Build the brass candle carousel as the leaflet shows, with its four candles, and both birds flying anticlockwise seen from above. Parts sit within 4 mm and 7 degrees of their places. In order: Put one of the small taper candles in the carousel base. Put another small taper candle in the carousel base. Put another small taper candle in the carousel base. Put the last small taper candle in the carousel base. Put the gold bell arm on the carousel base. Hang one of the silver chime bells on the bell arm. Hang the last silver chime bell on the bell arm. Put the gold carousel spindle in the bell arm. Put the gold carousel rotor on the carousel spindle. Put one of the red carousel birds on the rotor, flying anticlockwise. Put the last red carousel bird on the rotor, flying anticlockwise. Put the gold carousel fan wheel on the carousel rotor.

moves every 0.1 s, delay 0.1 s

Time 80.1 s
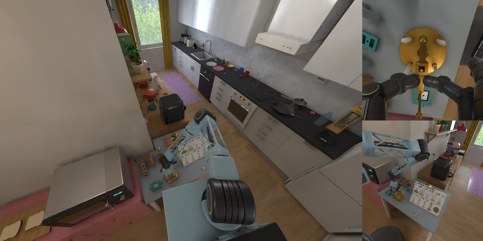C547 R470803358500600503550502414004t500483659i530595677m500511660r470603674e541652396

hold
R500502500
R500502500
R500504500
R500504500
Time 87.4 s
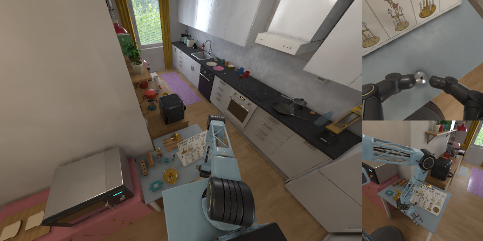C547 R562825380515585551598492484023t500476657i530625657m500522660r470625657e561661393

R500511499
R500506501
hold
hold
hold
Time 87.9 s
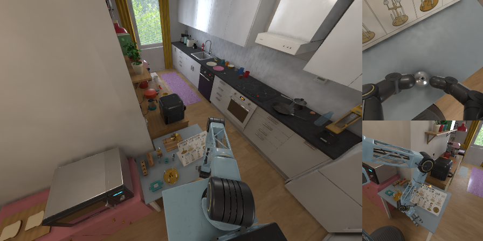C547 R562829380515585551598492484023t500476657i530625657m500522660r470625657e561665392

Rt500502500m500498500
Rt500505500m500495500
hold
Rm500495500
Rt500503500m500495500
Rt500503500m500495500
Rt500503500m500495500
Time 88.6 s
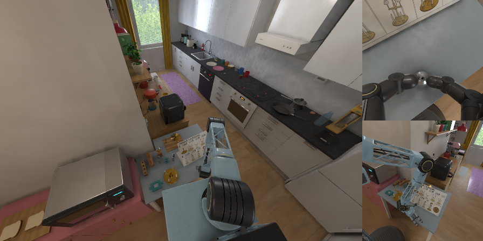C547 R562829380515585551598492484012t500480658i530625657m500516660r470625657e561665392

Rt500504500m500495500
Rt500504500m500495500
Rt500504500m500495500
Rt500501499i500499501m500498499r500499501
Rt500502498i500495505m500495497r500493506
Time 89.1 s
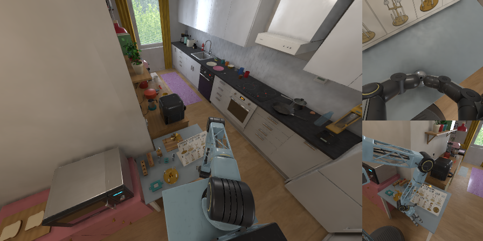C547 R562829380515585551598492484004t500483659i530625657m500511661r470625657e561665392

R500499500i500493506m500495496
R500493500501499500500t500504498i500493506m500494497r500493506e498494502
R500484500i500492506r500492506e498487504
R499475499500498500500i500492506r500492506e499478506
R497466499500496501500i500492506r500492506e500469508
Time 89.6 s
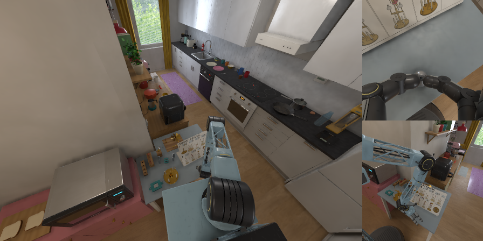C547 R562825380515584552599492485004t500483658i530616664m500511660r470615665e561663392

R494458498500495501500i500492505r500492505
R489453497500494501500
R481452494500493501500i500496503
R472457491500492501500i500495503r500495502e483467506
R463465487500491501500i500496502r500495503e473477505
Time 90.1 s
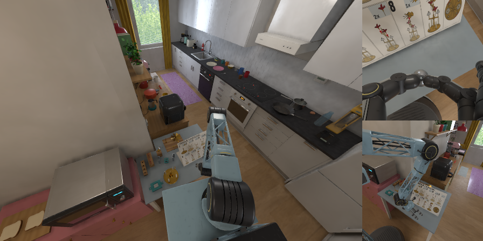C547 R556803378508585552600493495004t500483658i530607671m500511660r470606671e559645396

R455474485501490501500i500499500r500495502
R451481484501490501500i500499500
R450486483500490501500i500497501
R450487483500490501500e463499500
R449487483500490501500e461498499
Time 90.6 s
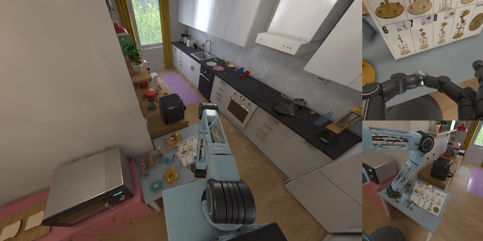C547 R533791370498585553599495512004t500483658i530601673m500511660r470600673e544637398

R449487483500490501500e461497498
R449487483500490502500e462496497
R450486483500490502500e460493496
R450486483500491501500
R449487483499491501500
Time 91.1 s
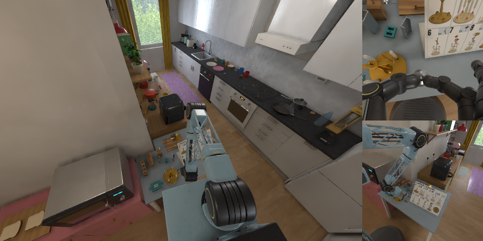C547 R507785361487585552596497529004t500483658i530600674m500511660r470600673e524635397

R450487483499491501500
R451487483500491501500
R452487483500492501500
R453488484500493501500e465490490
R458491486499494501500e470491489
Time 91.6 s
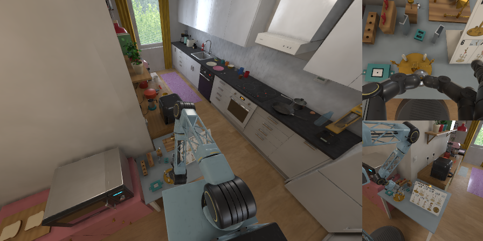C547 R482778353479585549590498543004t500483658i530600674m500511660r470600673e505631393

R466494489499495501500e475493492
R475498492e481498493
R483502495500498501500
R490503497
hold
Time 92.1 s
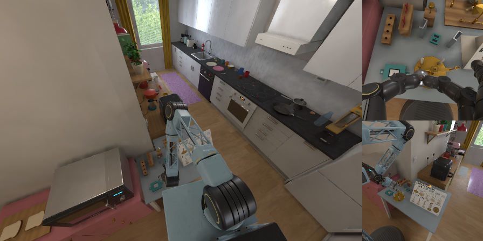C547 R468777349475585547588499548004t500483658i530600674m500511660r470600673e493629388

hold
hold
R498501503
R496502506500500499500
R496502508500500498500
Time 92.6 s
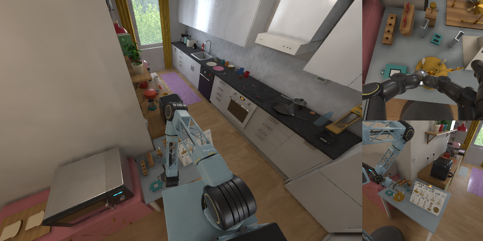C547 R467778349475585547587499549004t500483658i530600674m500511660r470600673e493629388

R496501507
R496501508500500498500
R496502508
R495503508501500499500
R496505507501500499500
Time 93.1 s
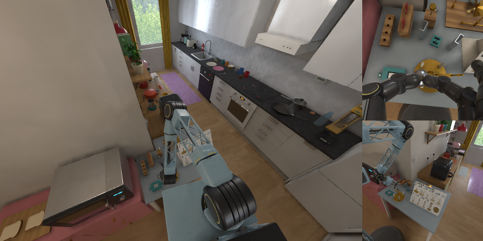C547 R465779353477585547587496549004t500483658i530600674m500511660r470600673e492627388

R498506504
R500507501500500499500
R501507500
R500506500
R500506500
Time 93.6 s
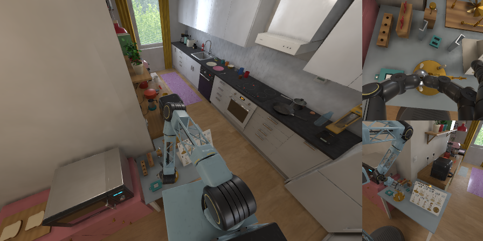C547 R464782354479585548587495549004t500483658i530600674m500511660r470600673e490629387

R500506500
R500507500
R500506500
R500506499
R501506500
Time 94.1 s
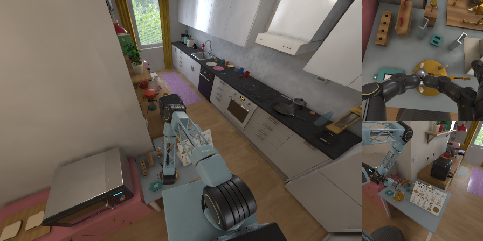C547 R464786354479585547587495549004t500483658i530600674m500511660r470600673e490632387

R501507500
R500506500
R500504500
hold
hold
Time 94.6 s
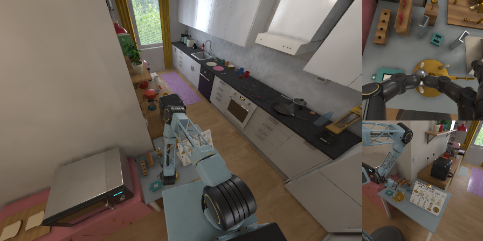C547 R464788354479585548587495549004t500483658i530600674m500511660r470600673e490635387

hold
Rt500502499m500497498
Rt500499500m500499500
Rm500501500
hold
Rt500498500i500503498m500503500r500503498
Rt500495500i500513492m500507500r500512493
